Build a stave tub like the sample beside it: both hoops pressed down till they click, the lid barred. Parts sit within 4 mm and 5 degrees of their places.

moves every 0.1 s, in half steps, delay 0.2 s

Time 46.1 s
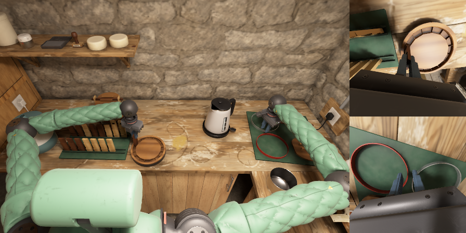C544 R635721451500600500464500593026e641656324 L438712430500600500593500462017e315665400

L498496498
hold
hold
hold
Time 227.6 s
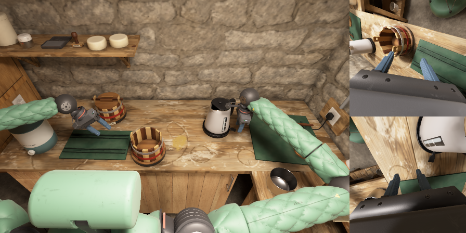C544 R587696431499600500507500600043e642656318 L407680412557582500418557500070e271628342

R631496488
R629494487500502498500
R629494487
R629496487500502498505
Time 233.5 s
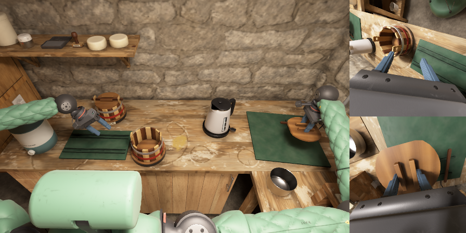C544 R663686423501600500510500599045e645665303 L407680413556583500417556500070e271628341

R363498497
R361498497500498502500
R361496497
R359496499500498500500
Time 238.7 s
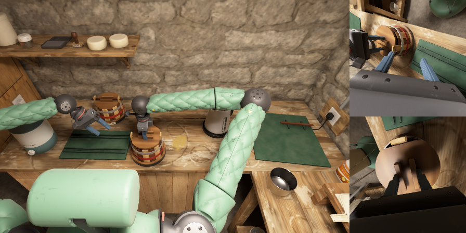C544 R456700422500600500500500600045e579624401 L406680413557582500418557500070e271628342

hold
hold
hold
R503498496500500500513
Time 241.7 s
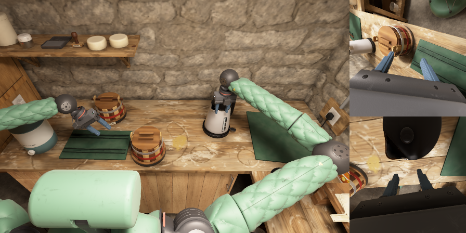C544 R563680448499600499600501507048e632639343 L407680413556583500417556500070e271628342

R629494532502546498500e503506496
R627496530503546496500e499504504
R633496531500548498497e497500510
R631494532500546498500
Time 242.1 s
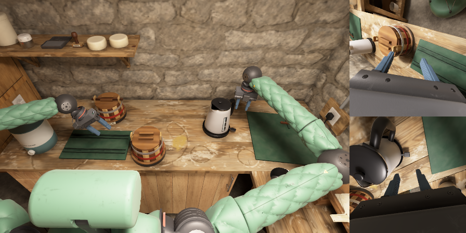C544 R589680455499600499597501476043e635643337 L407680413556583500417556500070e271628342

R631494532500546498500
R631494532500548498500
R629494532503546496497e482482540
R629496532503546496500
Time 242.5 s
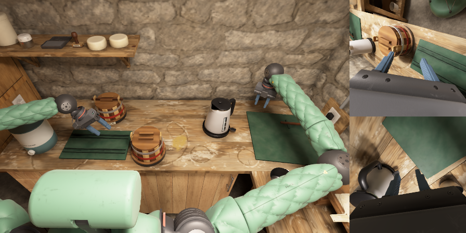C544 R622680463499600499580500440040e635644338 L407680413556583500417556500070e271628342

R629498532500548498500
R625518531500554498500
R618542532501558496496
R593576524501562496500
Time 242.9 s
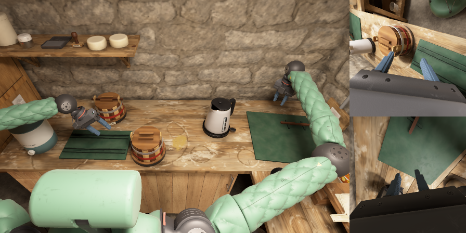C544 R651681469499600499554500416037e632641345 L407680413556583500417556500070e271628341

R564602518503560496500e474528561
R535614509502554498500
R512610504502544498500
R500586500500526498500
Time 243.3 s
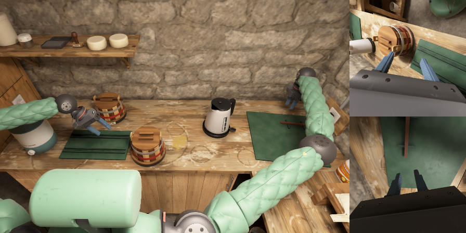C544 R671694475499600499517499401033e627645356 L407680413556583500417556500070e271628341

R496558499500510498500
R494534499
R496514497
R496500497
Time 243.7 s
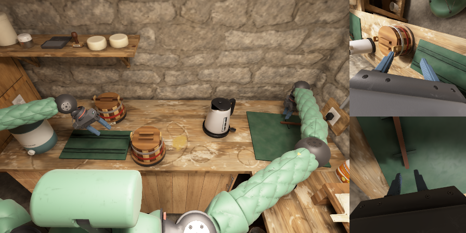C544 R675717476500600499489499401033e627651358 L407680413556583500417556500070e271628341

hold
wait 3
R496494497
R492494497
hold
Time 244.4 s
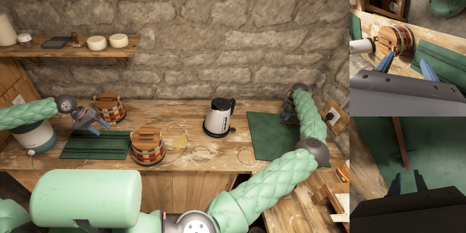C544 R674720476500600500489500401033e627652358 L407680413556583500417556500070e271628341

R495494495
hold
hold
R500514498500502500495
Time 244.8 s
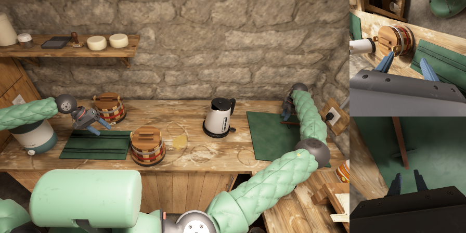C544 R674719476500600500489500401033e627652357 L407680413556583500417556500070e271628341

R502536500500504500492
R502544500
R500542498
R499528496
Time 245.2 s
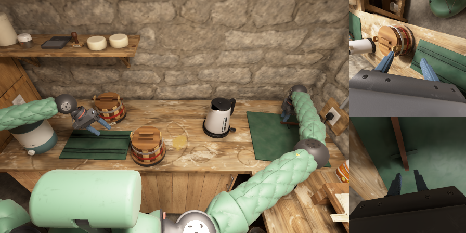C544 R674723476500600500488500401033e627654358 L407680413556583500417556500070e271628341

R497516495
R497506495
hold
hold
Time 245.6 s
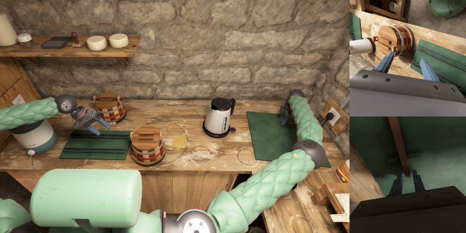C544 R674731476500600500487500401025e627657359 L407680413556583500417556500070e271628341

R498494498502500500475
hold
hold
hold
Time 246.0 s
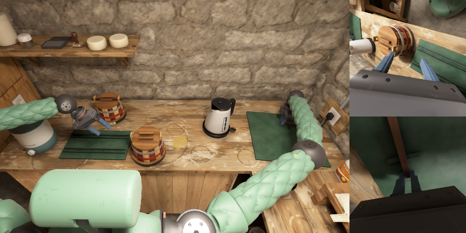C544 R674732476500600500488500401012e627657359 L407680413556583500417556500070e271628341

hold
hold
R496466497500492500500
R496432497500484500500e487476516
R497396495500468498500
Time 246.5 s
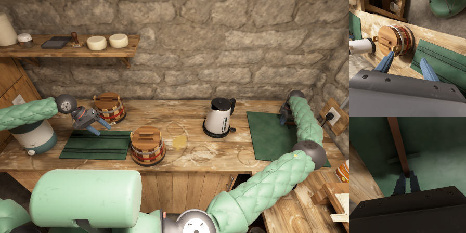C544 R674732476500600500488500401012e627657359 L407680413556583500417556500070e271628341

R497372495500454498500
R497360495498446500500
R494358497498442500500
R483360493500438500500
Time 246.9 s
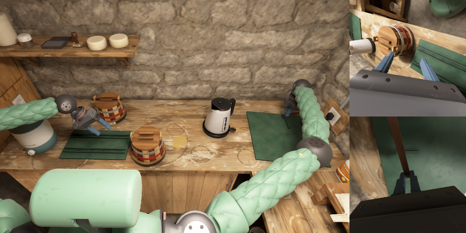C544 R674712476500600501510501401012e627650357 L407680413556583500417556500070e271628341

R466372483500436500500e490454498
R436390470500430500500
R407408457500426500500
R388444450498430500500
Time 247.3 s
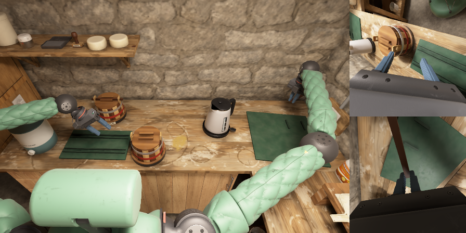C544 R671684475500600500553500415012e627640355 L407680413556583500417556500070e271628341

R376474449498436500500
R368492447498442502500
R371498446499444504500e518518460
R369500445500444502500e513512466
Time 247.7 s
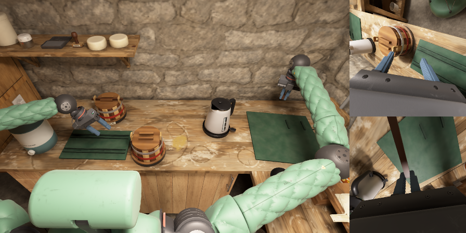C544 R645670464501600500591499459012e633640341 L407680412556583500417556500070e271628341

R365498443500444502500
R367498443498444502500
R371500446498446502500
R369500445498446502500e500498500
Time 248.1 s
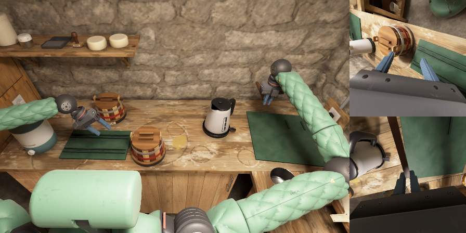C544 R617670452501600501600499500012e638645331 L407680413556583500417556500070e271628341

R369502445498444502500e500496500
R369500445500444502500e497494510
R369500445500446502500e494488515
R369500445498446502500e490482525
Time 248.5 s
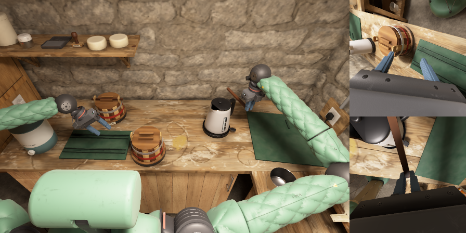C544 R590670440501600500591499542012e639646328 L407680413556583500417556500070e271628342

R369506445498444502500e487480532
R368522449497438504500e486480536
R375542457497438504500e483480542
R384566466500436502500e480486550
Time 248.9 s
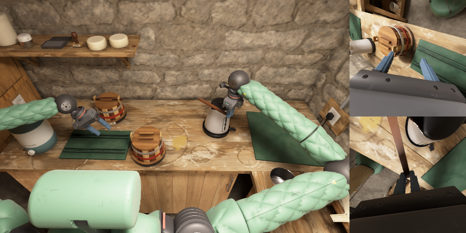C544 R562671429501600500566499576012e638644330 L407680413556583500417556500070e271628342

R395584474500436502500e480492554
R416590481500444502500e480498552
R439586489500454502500e483504546
R460568496500468502500
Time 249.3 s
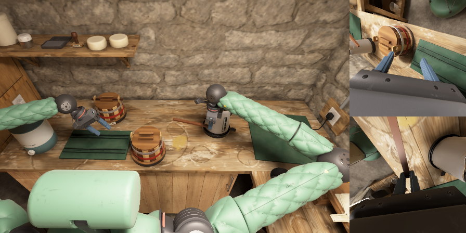C544 R542684423501600500529500596012e634641338 L407680413556583500417556500070e271628342

R472552496500478502500
R484532498500488502500
R490514497
R494504497
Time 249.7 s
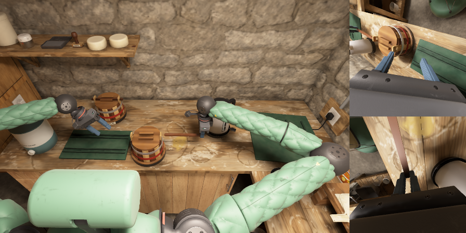C544 R532700422500600500501500600012e632642345 L407680413556583500417556500070e271628342

hold
hold
hold
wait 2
R502498498
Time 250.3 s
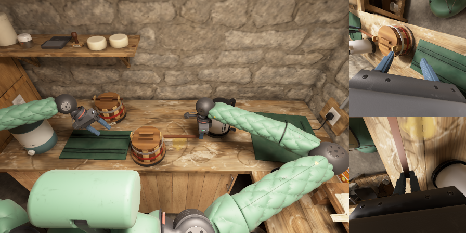C544 R531702422500600500501500600012e632643346 L407680413556583500417556500070e271628342

hold
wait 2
R496496497
R494496497500498500500
R492496497
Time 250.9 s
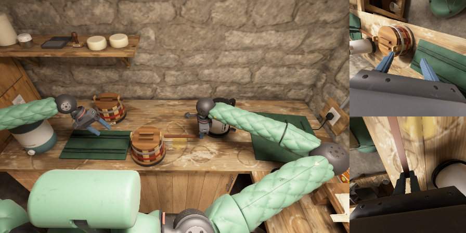C544 R531702422500600500501500600012e632643345 L407680413556583500417556500070e271628342

R490498497
R488498496
R488496498
R488496498
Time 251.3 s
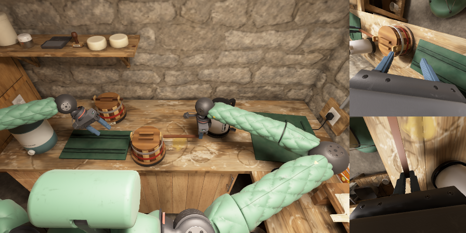C544 R530702422500600500500500600012e631643346 L407680413556583500417556500070e271628342

R488496498
R488498498
R490498498
R490496497
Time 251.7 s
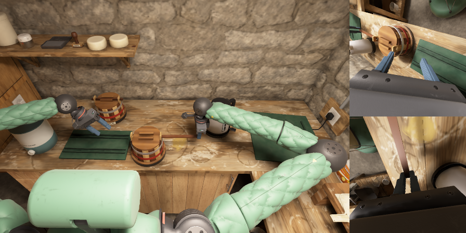C544 R528702421500600500500500600012e630642348 L407680413556583500417556500070e271628342

R488496496
hold
hold
R498498498
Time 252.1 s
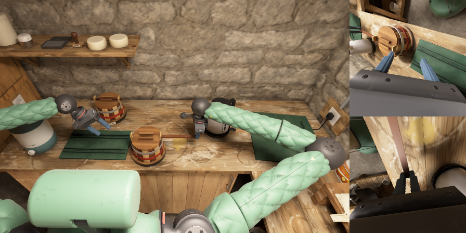C544 R526702421500600500500500600012e629641350 L407680413556583500417556500070e271628342

hold
R498496498
R490496498e489488517
R476496498e482482528
R456496497e473478542
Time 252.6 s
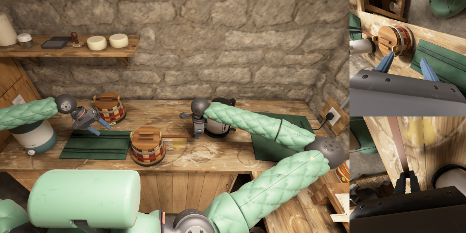C544 R525702421500600500500500600012e629641350 L407680413556583500417556500070e271628342

R438498498
R423496500
R415498499
R413498497502500500500e440468576
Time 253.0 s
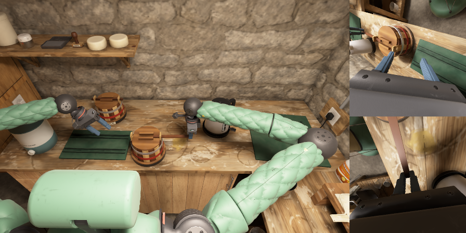C544 R516702421500600500500500600012e625636357 L407680413556583500417556500070e271628342

R417496497e436468571
R428496497e444476562
R444498497
R460496498
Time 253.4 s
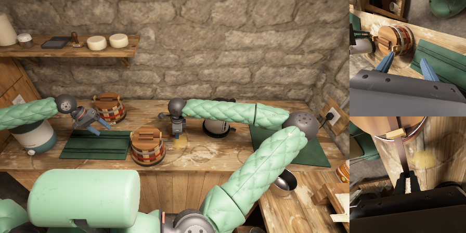C544 R496702422501600500500500600012e613630372 L407680413556583500417556500070e271628342

R474496498
R478498499
R478498499
R480498499
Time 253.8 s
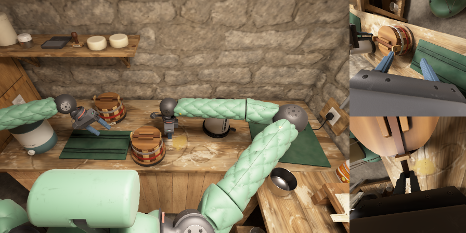C544 R488702422500600500500500600012e606627379 L406680413557582500418557500070e271628342

R478498499
R480498497
R486496498
R492498497e484494512
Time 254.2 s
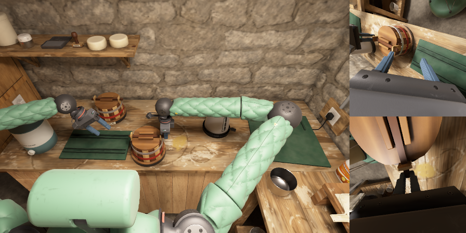C544 R483702422500600500500500600012e602626383 L406680413557582500418557500070e271628342

R496498497e486496510
hold
hold
hold
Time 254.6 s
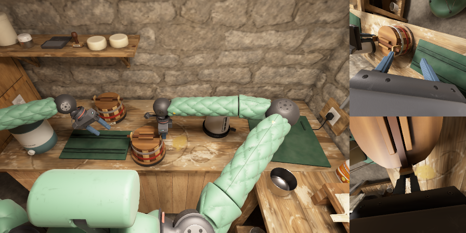C544 R481702422500600500500500600012e599624384 L406680413557582500418557500070e271628342

hold
R502498498500500500500
hold
R505498497
hold
R502498498
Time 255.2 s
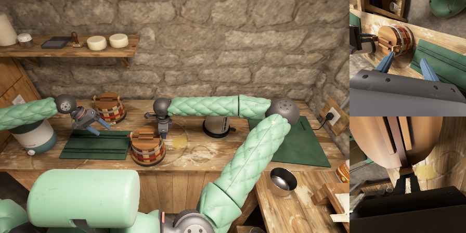C544 R481702422500600500500500600012e599625384 L406680413557582500418557500070e271628342

hold
R500498498500500500513
hold
hold
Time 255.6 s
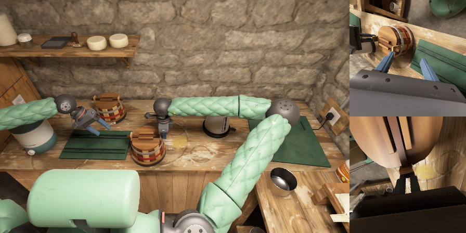C544 R481702422500600500500500600012e600625384 L406680413557582500418557500070e271628342

hold
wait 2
R523492497
R543482496500500500512
R561462495
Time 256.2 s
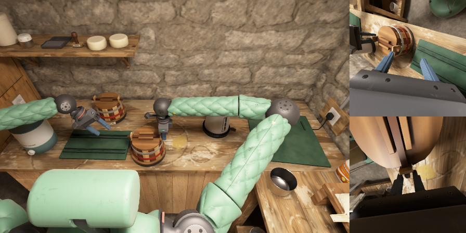C544 R481702422500600500500500600025e600625384 L406680413557582500418557500070e271628342

R573444497500500500526e547502446
R579428498e552498437
R577424498500500500509e546500440
R563436498e533502455
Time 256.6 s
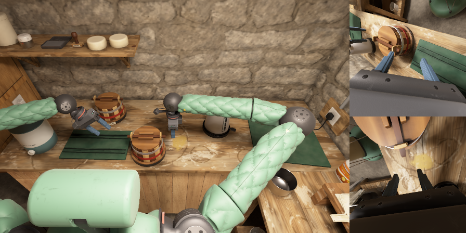C544 R493695422500600500500500600049e610626374 L406680413557582500418557500070e271628342

R547450497
R527470498
R512484500
R504494499
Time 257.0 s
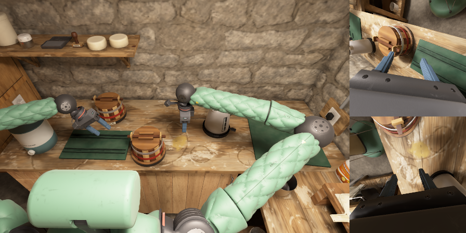C544 R507681421500600500500500600058e619626362 L407680412557582500418557500070e271628342

R501496496500500500503
hold
hold
R500498498
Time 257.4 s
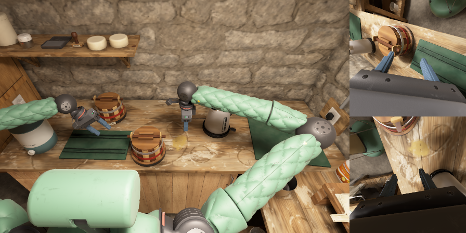C544 R509679422500600500500500600061e620626360 L407680413557582500418557500070e271628342

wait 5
R498496498
hold
hold
hold
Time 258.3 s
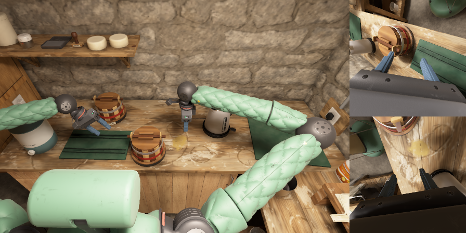C544 R509679422500600500500500600061e619626361 L407680413557583500417557500070e271628342

hold
hold
hold
hold
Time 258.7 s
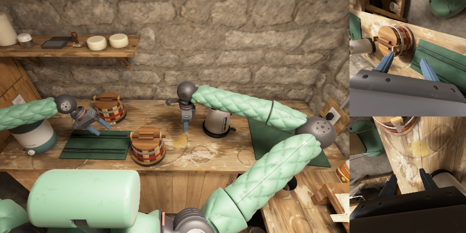C544 R509679422500600500500500600061e619626361 L407680413557582500418557500070e271628342

hold
hold
hold
hold
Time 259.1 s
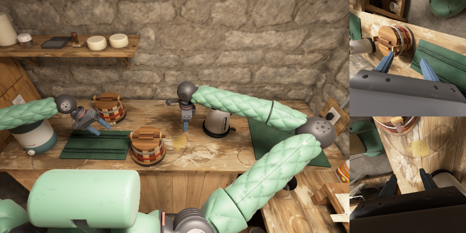C544 R509679422500600500500500600061e619626361 L407680413557583500417557500070e271628342

done
